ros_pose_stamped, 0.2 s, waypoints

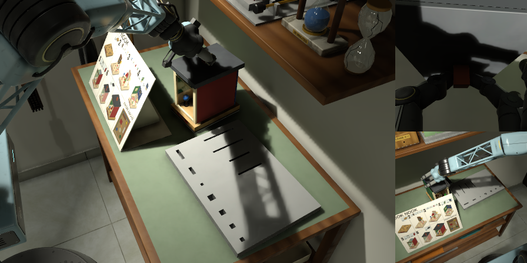R 817 240 266, 64 20 -74, -25 97 5, 17, tips 0 -22 175, 30 98 175, 0 19 178, -30 95 176. Base. Camera 374 -700 973, 28 64 -71, 92 -40 0
pose: {position: {x: 0.8170, y: 0.2401, z: 0.2663}, orientation: {x: -0.111, y: 0.927, z: 0.068, w: 0.351}}
gripper: {position: 0.0174}
thumb: {thumb_x: 0.0000, thumb_y: -0.0219, thumb_z: 0.1752}
index: {index_x: 0.0303, index_y: 0.0976, index_z: 0.1755}
middle: {middle_x: 0.0000, middle_y: 0.0189, middle_z: 0.1780}
ring: {ring_x: -0.0303, ring_y: 0.0949, ring_z: 0.1760}
base: {forward: 0.0000, left: 0.0000, turn_left: 0.000}

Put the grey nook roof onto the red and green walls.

pose: {position: {x: 0.8227, y: 0.2584, z: 0.2601}, orientation: {x: -0.111, y: 0.927, z: 0.068, w: 0.353}}
gripper: {position: 0.0026}
thumb: {thumb_x: 0.0000, thumb_y: -0.0040, thumb_z: 0.1672}
index: {index_x: 0.0303, index_y: 0.0978, index_z: 0.1754}
middle: {middle_x: 0.0000, middle_y: -0.0117, middle_z: 0.1631}
ring: {ring_x: -0.0303, ring_y: 0.0948, ring_z: 0.1760}
base: {forward: 0.0001, left: 0.0000, turn_left: 0.000}
